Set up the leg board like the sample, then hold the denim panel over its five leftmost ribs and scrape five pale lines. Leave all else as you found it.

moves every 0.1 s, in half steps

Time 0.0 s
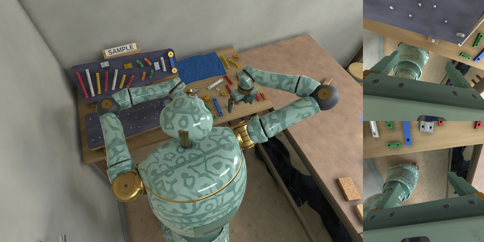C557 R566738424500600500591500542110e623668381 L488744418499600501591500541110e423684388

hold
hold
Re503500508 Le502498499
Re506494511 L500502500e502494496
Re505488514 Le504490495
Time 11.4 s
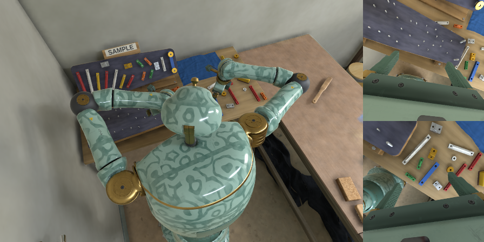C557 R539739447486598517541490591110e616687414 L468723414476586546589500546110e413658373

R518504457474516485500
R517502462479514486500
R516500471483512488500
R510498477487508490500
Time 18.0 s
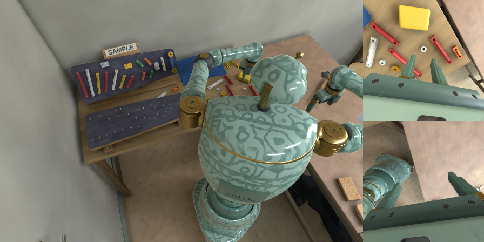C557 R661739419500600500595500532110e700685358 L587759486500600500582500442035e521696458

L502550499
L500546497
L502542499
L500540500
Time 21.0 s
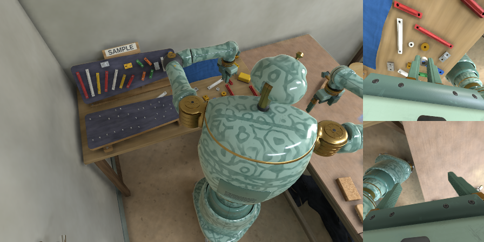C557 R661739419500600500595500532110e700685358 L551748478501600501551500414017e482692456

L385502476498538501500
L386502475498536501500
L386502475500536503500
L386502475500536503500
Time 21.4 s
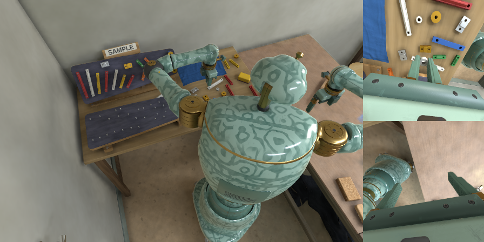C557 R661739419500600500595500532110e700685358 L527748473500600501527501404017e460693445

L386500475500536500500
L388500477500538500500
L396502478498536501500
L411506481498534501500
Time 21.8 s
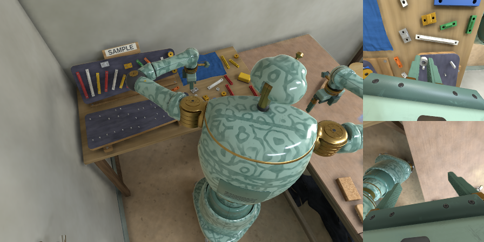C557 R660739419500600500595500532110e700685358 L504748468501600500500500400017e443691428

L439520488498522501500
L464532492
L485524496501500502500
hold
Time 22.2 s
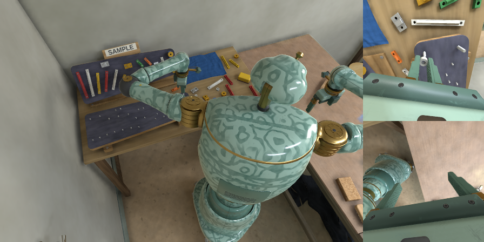C557 R661739419500600500595500532110e700685358 L495753467500600500490500400017e439691421

hold
hold
L500502497
L499506496
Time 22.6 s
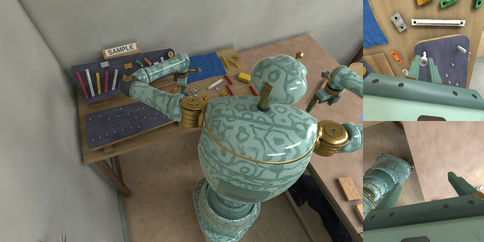C557 R661739419500600500595500532110e700685358 L495753466500600500490500400017e439691421

L501510494
L500510497
L499510498
L500510500
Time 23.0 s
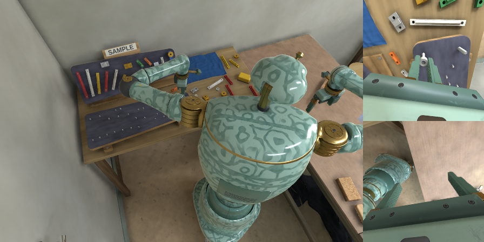C557 R661739419500600500595500532110e700685358 L495756466500600500490500400017e439691421

L500510500
L502510499
L500510497
L499512498
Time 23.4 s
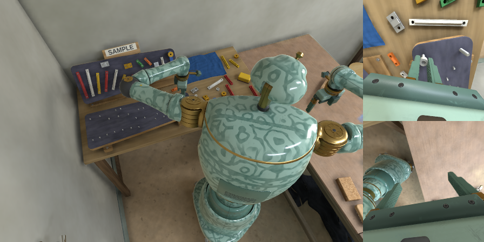C557 R661739419500600500595500532110e700685358 L495758466500600500490500400017e439692421

L500512500
L500510500
L500510500
L499510498
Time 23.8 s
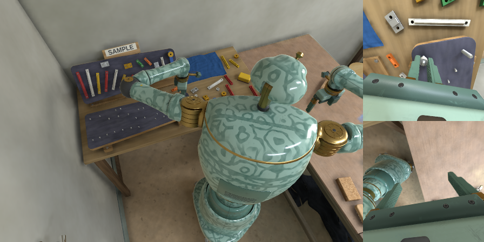C557 R661739419500600500595500532110e700685358 L495761466500600500490500400017e439692422

L499510498
L500510500
L500512500
L500512500
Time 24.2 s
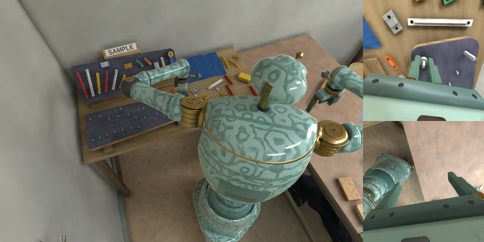C557 R661739419500600500595500532110e700685358 L495763466500600500490500400017e439693422

L499508498
hold
hold
hold
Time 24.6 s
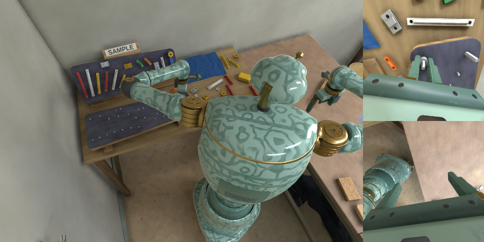C557 R661739419500600500595500532110e700685358 L495764466500600500490500400017e439693422

L500500500500500500514
hold
hold
L502498499
L502492499
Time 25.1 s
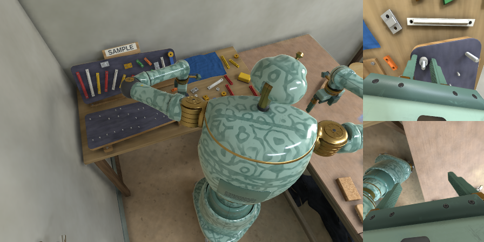C557 R661739419500600500595500532110e700685358 L495764466500600500490500400031e439694422

L504468499
L511448502500500500505
L530450503500508500500
L554466505500518500500
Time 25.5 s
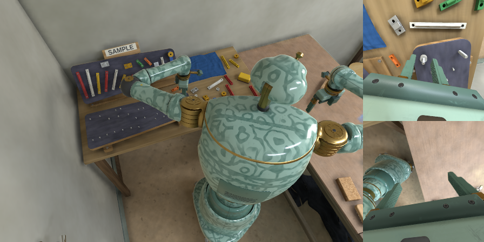C557 R661739419500600500595500532110e700685358 L497757466500600501490501401036e440692423

L580482507500528500500e545508561
L601494512500534500500
L611498512500536500500
L613500511499536498500
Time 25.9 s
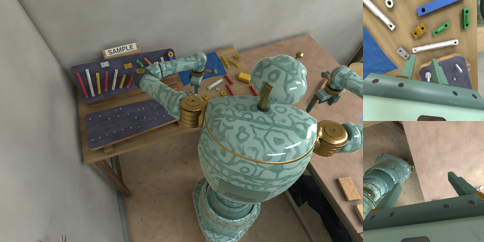C557 R661739419500600500595500532110e700686358 L518754468499600500465500406036e453695438

L613500511499536498500
L613500511500536500500
L613498511502536499500
L613498511502536499500
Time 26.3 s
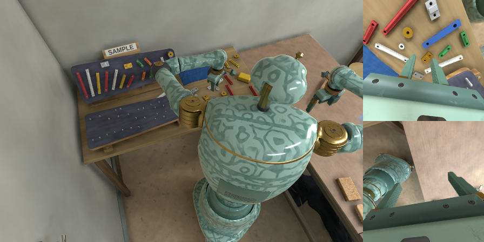C557 R661739419500600500595500532110e700685358 L539754471499600500444499417036e473698451

L611500512502536499500
L611500512500536497500
L611498512500536497500
L611498512502536499500
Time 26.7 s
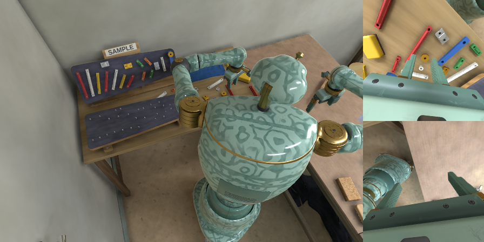C557 R661739419500600500595500532110e700685358 L566754473500600499422499438036e496700458

L613500511502536499500
L608500511500536497500
L593502511500536497500
L577510510502534499500
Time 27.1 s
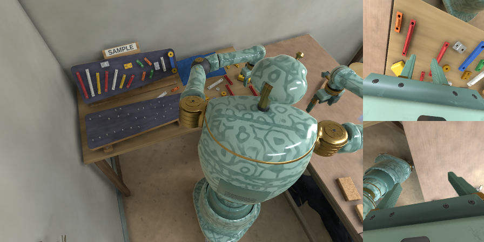C557 R661739419500600500595500532110e700685358 L587754475499600499409499458036e520702457

L563532508502522499500
L550550507502510499500
L528558504
L510552503
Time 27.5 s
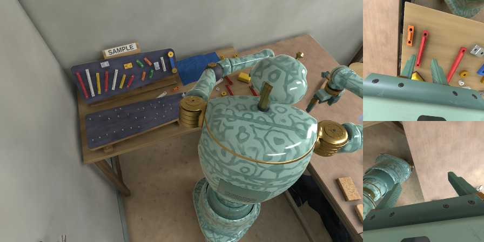C557 R661739419500600500595500532110e700685358 L600763477499600499404499471036e533707452

L500532503
hold
hold
hold
hold
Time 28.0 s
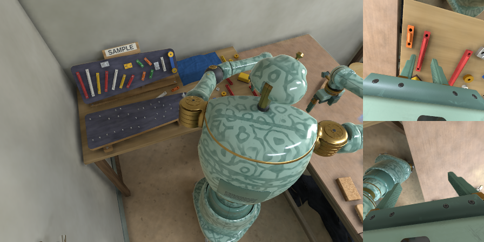C557 R661739419500600500595500532110e700685358 L600767477500600500404499471036e533709451

hold
L497500500
hold
hold
L500500500500500500490
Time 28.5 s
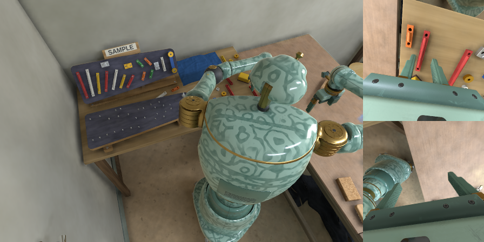C557 R661739419500600500595500532110e700686358 L600767477500600500404500471036e533709451

L503514500
L506528501502502499500
L506536501
L501536502
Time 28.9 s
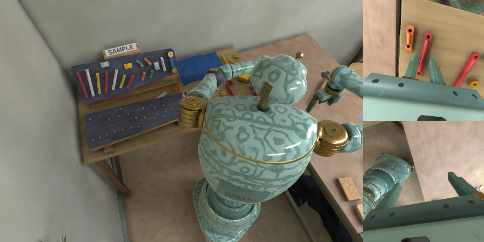C557 R661739419500600500595500532110e700686358 L601773478500600500404500472026e534711450

L500532500
L500528500
L500516500
hold
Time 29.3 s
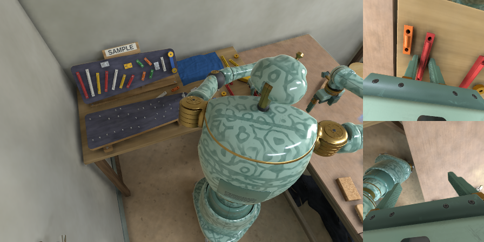C557 R661739419500600500595500532110e700686358 L601778478500600500404500472026e536714448

hold
L499498498500500500474
hold
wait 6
L502498499
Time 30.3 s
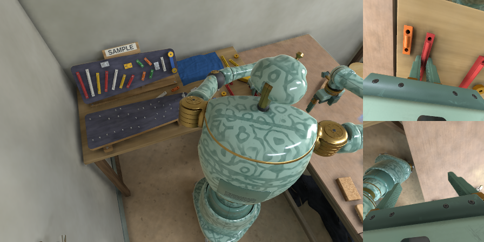C557 R661739419500600500595500532110e700686358 L601778478500600500404500472013e535714448

hold
hold
hold
L500472500
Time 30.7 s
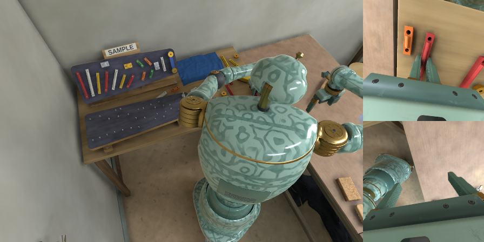C557 R661739419500600500595500532110e700686358 L601778478500600500404500472013e536714448

L500442500
L498422501
L497414500
L493410500
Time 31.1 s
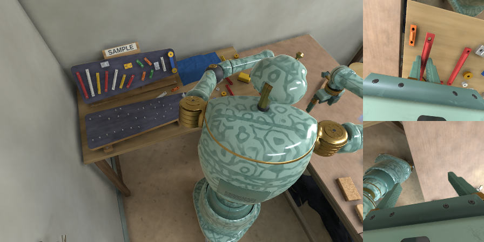C557 R661739419500600500595500532110e700686358 L601763478500600501404500472013e533707452

L487412500500498500500
L470430500500492500500
L454450502498484501500
L438472504498474501500
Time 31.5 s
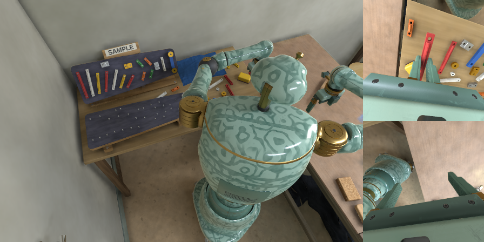C557 R661739419500600500595500532110e700686358 L594747478500600501407501464013e526699456

L427486502498466501500
L417494502498462501500
L410498503498460501500
L406502505498460501500
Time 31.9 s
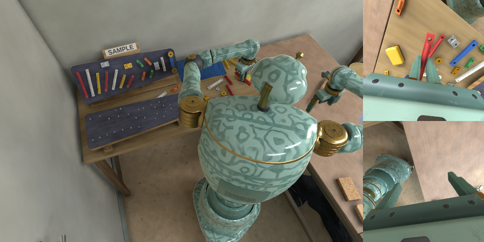C557 R661739419500600500595500532110e700686358 L576746479500600501420501439013e509697459

L405502503498460501500
L405500503498462501500
L405500503498462501500
L406500505498460501500
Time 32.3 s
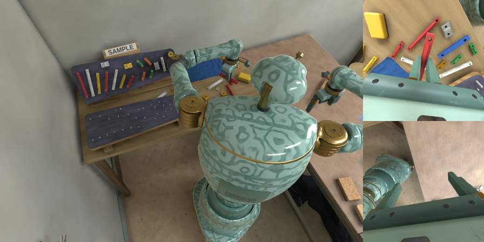C557 R661739419500600500595500532110e700686358 L556746480500600500441500419013e490695458

L406500505500460500500
L408500504500462500500
L407500502498462501500
L407500502498462501500
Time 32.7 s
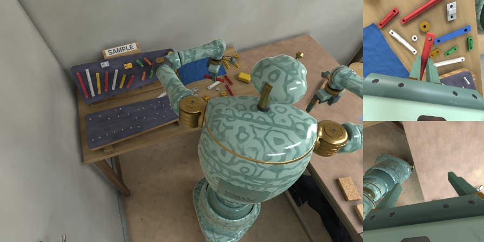C557 R661739419500600500595500532110e700686358 L536746481500600500466501406013e472693452

L408500504498462501500
L408500504498462501500
L408498504500462500500
L408498504500462500500
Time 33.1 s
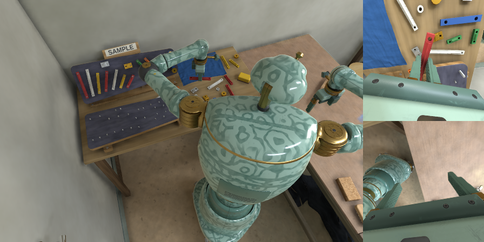C557 R661739419500600500595500532110e700686358 L517746482501600500494500400013e457692443

L408500504500462500500
L408500504500462503500
L408498504500462503500
L408498504500462500500
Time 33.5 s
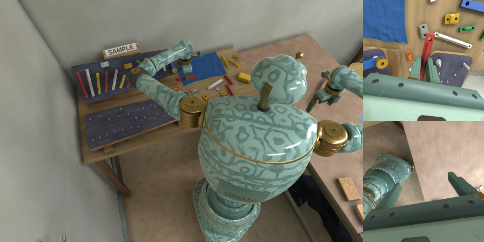C557 R661739419500600500595500532110e700686358 L499746482500600500519500402013e447690433

L408500504500462500500
L408500504501462502500
L408498504501462502500
L408498504500462500500
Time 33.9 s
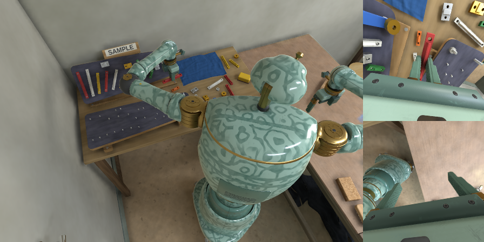C557 R661739419500600500595500532110e700686358 L477746484500600500549500413013e439688423

L408498504500462500500
L408500504498462501500
L408500504500464503500
L418500504501464502500
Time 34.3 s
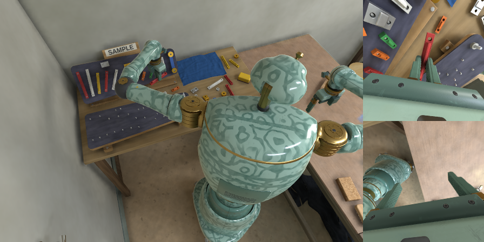C557 R661739419500600500595500532110e700686358 L457747484500600500571500430013e436687416

L431502504501466502500
L451518502500478500500
L471532502
L487524500
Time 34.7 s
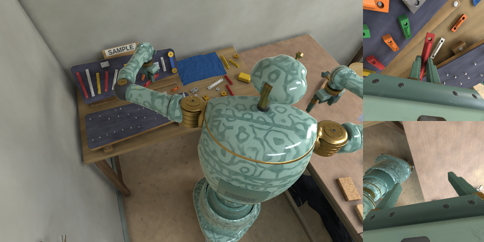C557 R661739419500600500595500532110e700686358 L448751485500600500580500440013e435687414

L497508500501500502500
hold
hold
B500500501
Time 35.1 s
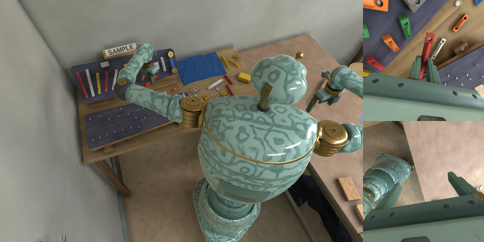C557 R661739419500600500595500532110e700685358 L448751485500600500580500440013e435687414

B502499507
B505497519
B508495534
B511493547
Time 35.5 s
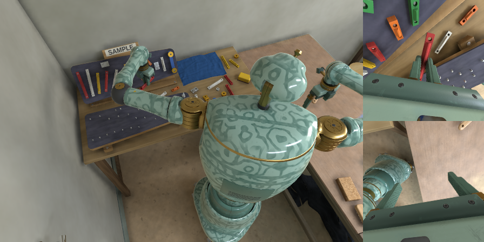C557 R657739428500600500592500539110e701686367 L441751479499600500584500446013e433687409

B515491557
B517490565
B518490571
B519490575
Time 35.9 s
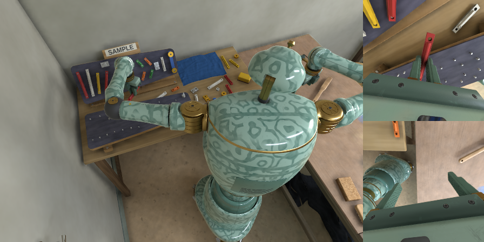C557 R645739452500600500583500556110e700686399 L423751459500600500593500464013e429687390

B519489575
B518489573
L502498499 B517490567
B515492559
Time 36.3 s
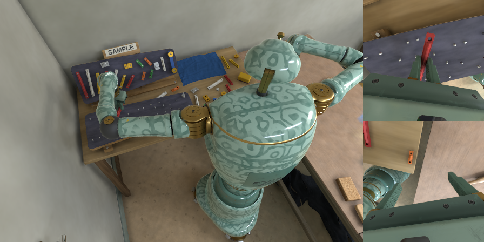C557 R627739475500600500569500572110e692686435 L409751434500600500599500484013e429687367

B513493549
B509494538
B506496524
hold
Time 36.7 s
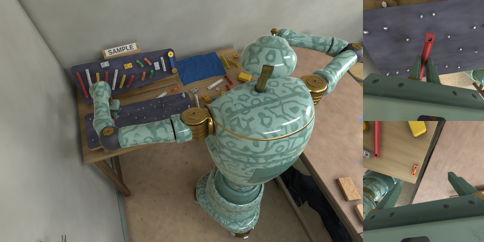C557 R617739484500600500561500579110e684686454 L404751422500600500600500494013e431687356

hold
hold
hold
hold
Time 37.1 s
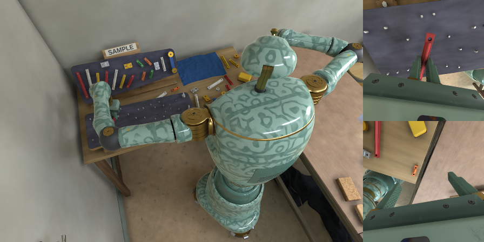C557 R617739483500600500562500579110e684685454 L404751422500600500600500494013e431687356

L500516497
L500532493
L501540492
L501538492
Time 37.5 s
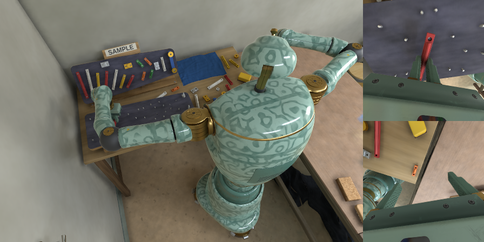C557 R617739483500600500562500579110e684686454 L404758421500600500600500494013e431688356

L501530494
L500522497
L499518498
L500516500
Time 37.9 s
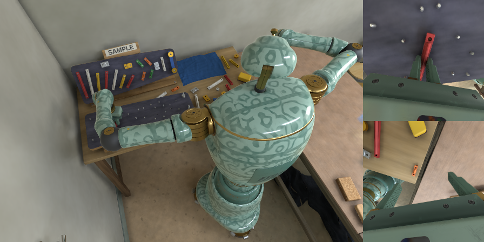C557 R617739483500600500562500579110e684686454 L403763420500600500600500494013e431689356

hold
hold
L500500497
hold
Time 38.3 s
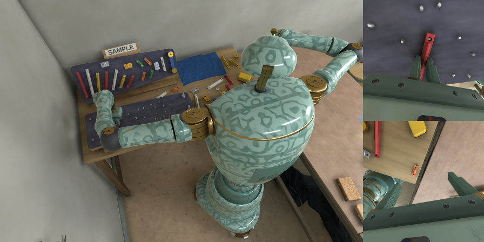C557 R617739483500600500562500579110e684685454 L404764420500600500600500494013e431689356

L500500500500498500514
L500500500
L500498500500500500500
hold
L502494499
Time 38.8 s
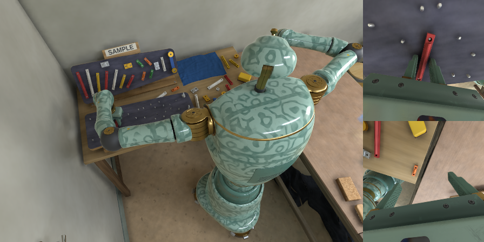C557 R617739483500600500562500579110e684686454 L404764420500600500600500494027e431689356

L503472500
L505448504500500500512
L522440513500502500500
L545444526500506500500
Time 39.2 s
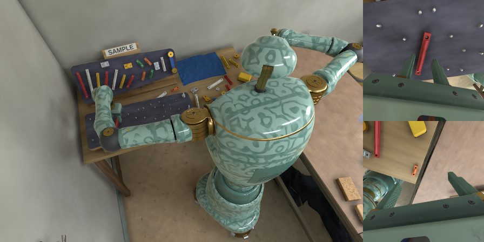C557 R617739483500600500562500579110e684685454 L406755422500600501600501494039e431688355

L566464538499514498500
L580486550499524498500
L589498556500526500500
L595500557500524500500
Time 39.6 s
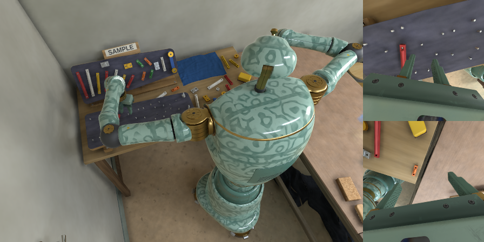C557 R617739483500600500562500579110e684686454 L422751432499600500598501479039e431689360

L595500557500522500500
L595500557499522498500e500508560
L596500558500522497500
L596498558502522499500
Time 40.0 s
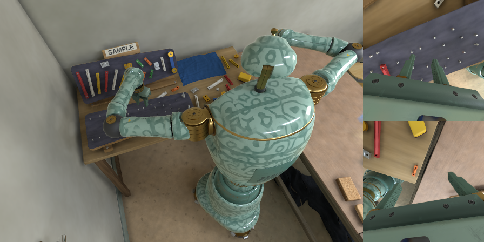C557 R617739483500600500562500579110e684685454 L442751444500600500593500464039e431691373

L595500557500522500500
L595500557500522500500
L596500558502522499500
L595498557502522499500
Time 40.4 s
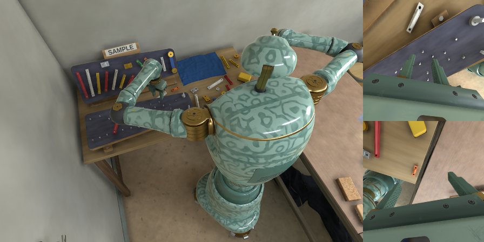C557 R617739483500600500562500579110e684685454 L463751457499600500586501449039e434694390

L595498557499522498500
L595498557499522498500
L594500559502522499500
L595500557502522499500
